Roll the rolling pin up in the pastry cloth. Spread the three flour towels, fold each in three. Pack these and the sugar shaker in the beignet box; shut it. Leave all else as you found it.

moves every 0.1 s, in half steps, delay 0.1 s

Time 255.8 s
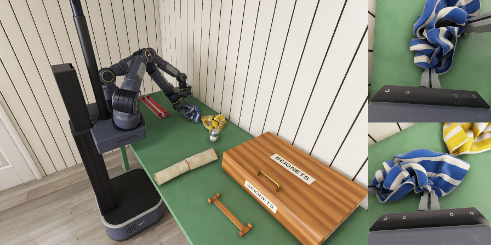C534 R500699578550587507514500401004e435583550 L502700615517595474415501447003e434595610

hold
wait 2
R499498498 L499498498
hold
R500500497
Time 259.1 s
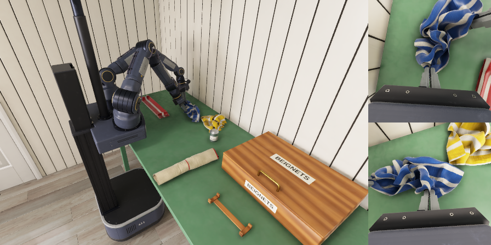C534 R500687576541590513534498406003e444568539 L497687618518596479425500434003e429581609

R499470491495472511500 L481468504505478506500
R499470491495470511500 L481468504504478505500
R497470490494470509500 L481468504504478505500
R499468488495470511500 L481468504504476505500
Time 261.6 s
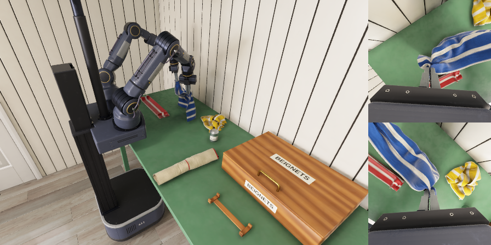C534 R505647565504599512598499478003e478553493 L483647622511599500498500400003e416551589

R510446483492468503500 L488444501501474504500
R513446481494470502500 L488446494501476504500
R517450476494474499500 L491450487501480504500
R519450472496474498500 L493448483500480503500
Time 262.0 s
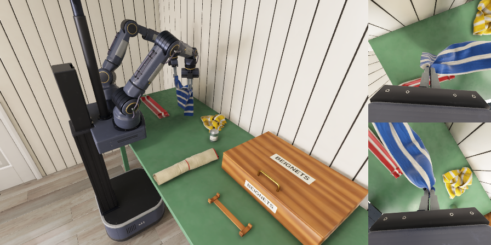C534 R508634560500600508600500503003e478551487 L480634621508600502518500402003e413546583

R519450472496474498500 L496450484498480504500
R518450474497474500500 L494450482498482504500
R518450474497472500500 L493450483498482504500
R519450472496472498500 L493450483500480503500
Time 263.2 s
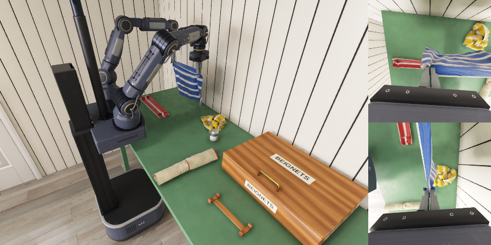C534 R520606545500600501585499553003e476548479 L478606612500600500553500415003e408541576

hold
hold
hold
hold
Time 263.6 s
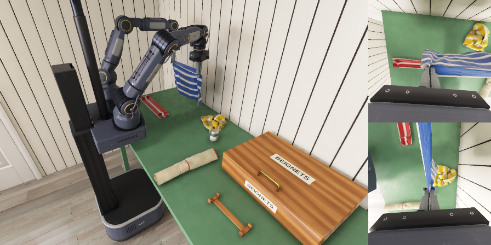C534 R520606545500600501585499553003e476548479 L478606612500600500553500415003e408541575

hold
hold
hold
hold
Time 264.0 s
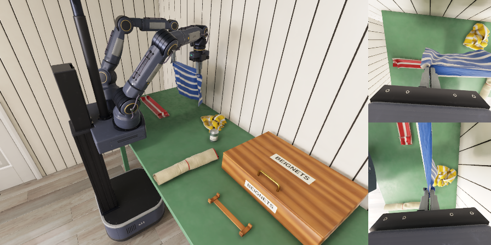C534 R520606545500600501585499553003e476548479 L478606612500600500553500415003e408541575

hold
hold
hold
hold
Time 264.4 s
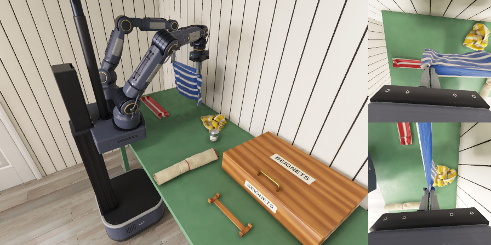C534 R520606545500600501585499553003e476548479 L478606612500600500553500415003e408541575

hold
hold
hold
hold
hold
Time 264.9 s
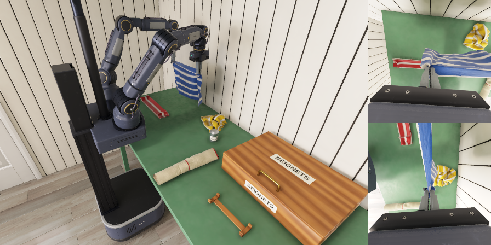C534 R520606545500600501585499553003e476548479 L478606612500600500553500415003e408541575

hold
hold
B497497500
B491491500
B482482500
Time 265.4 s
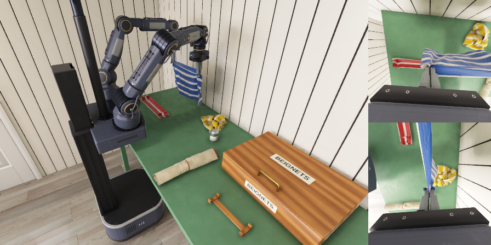C534 R520606545500600500585500553003e476548479 L478606611500600500553500415003e408541575

B473473499
B465465499
B460461499
B457458499
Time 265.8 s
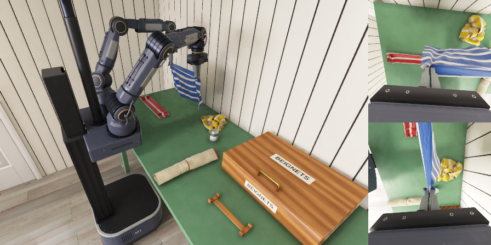C534 R515606526500600501585499553003e472548463 L474606593500600500553500415003e404541560

B456456499
B456456499
B459459499
B462463499
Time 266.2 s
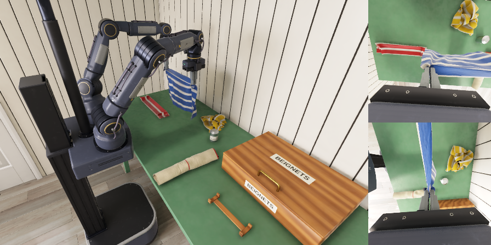C534 R509606497500600501585499552003e465548431 L467606563500600500553500415003e397541528

B469469500
L497500502 B477478500
B486486500
hold
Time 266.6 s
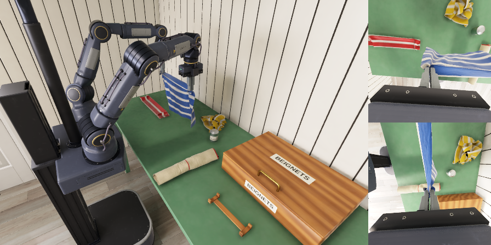C534 R506606482500600501585499552003e462549418 L464606549500600500553500415003e395542515

hold
hold
hold
hold
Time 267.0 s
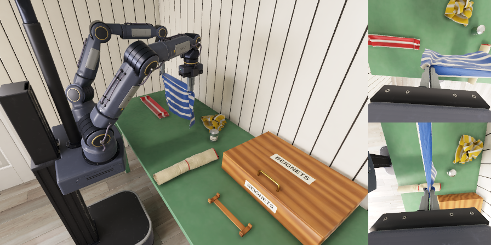C534 R506606483500600500585500552003e462549417 L464607550500600500553500415003e394542513

hold
hold
hold
hold
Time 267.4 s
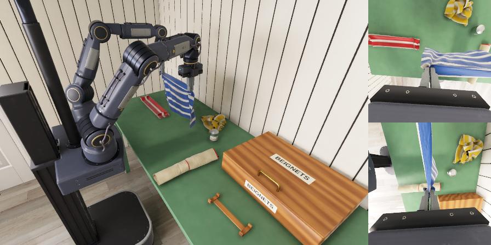C534 R505606482500600501585499552003e461548416 L464606549500600500553500415003e394541513

hold
hold
R497504500e501508502 L497504500e503508500
R497518500e501522502 L497518500e503522500
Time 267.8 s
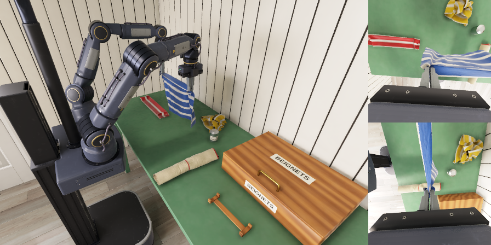C534 R505607482500600501585499552003e461549416 L464607549500600500553500415003e394542513

R499534498e501536502 L497534500e503536500
R499546498e503544500 L497546500e503544500
R499552498e503544500 L499552498e503544500
R496544498e501542502 L497544500e503542500
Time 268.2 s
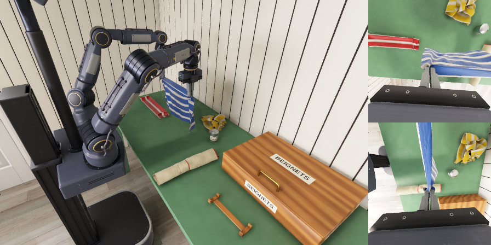C534 R505615482500600501585499552003e462555416 L464615549500600500553500415003e394548513

R496540498e501544502 L497542500e503544500
R497538500e501544502 L497540500e503544500
R499538498e502542503 L497538500e503542500
R499536498e501540502 L497534500e503540500
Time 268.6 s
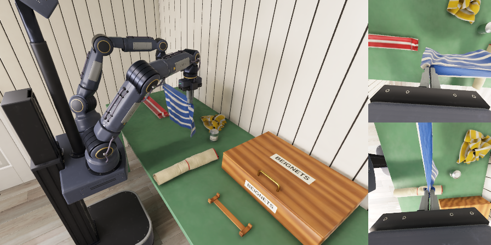C534 R505625482500600501585499552003e462566416 L464626549500600500553500415003e394559513

R499536498e501542502 L497534500e503542500
R499526498e500542503 L497526500e503542500
R497510500e500526503 L497512500e503526500
R497500500
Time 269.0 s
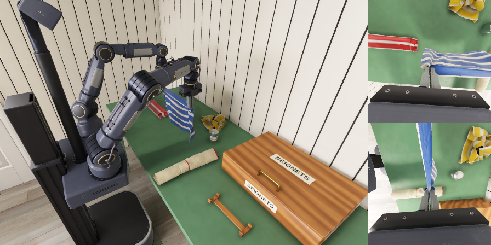C534 R505631482500600501585500552003e461574416 L464631549500600500553500415003e394567513

hold
hold
hold
hold
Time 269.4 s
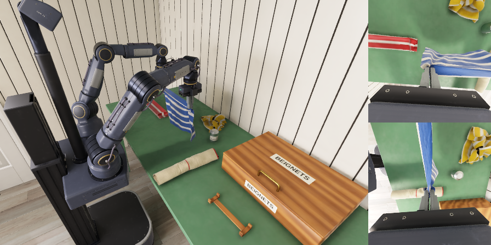C534 R505631482500600501585499552003e461573417 L464631549500600500553500415003e394566513

hold
hold
hold
hold
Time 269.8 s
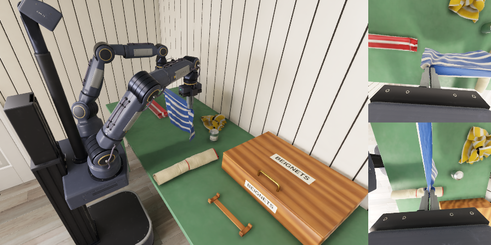C534 R505631482500600501585499552003e461573417 L464631549500600500553500415003e394566513

hold
hold
hold
hold
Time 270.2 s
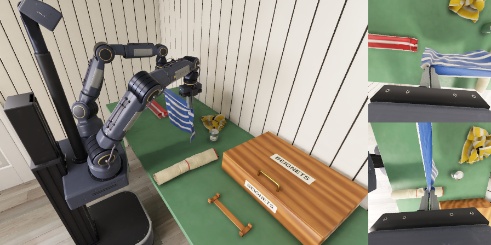C534 R505631482500600501585499552003e461573417 L464631549500600500553500415003e394566513

hold
hold
hold
hold
hold
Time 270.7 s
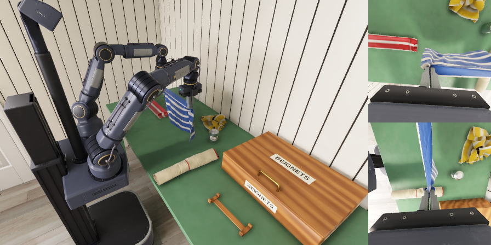C534 R505631482500600501585499552003e461573417 L464631549500600500553500415003e394566513

hold
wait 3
R508500504501486494500 L506500505502500496500
R519500509501474492500 L515500511505500494500
R523500511501468492500 L519500516504500492500
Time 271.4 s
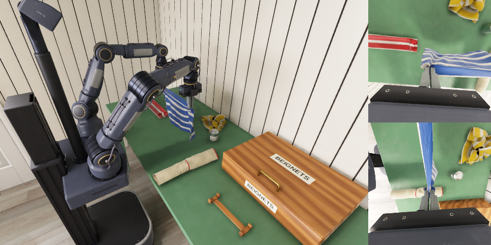C534 R507631483502600501581497558003e462574417 L465631550502600501553500415003e394567513

R521500509501470492500 L519500516504500492500
R521500512502470489500 L519500516506500491500
R523500511502470489500 L516500515507500493500
R521500509502468489500 L517500517507500493500
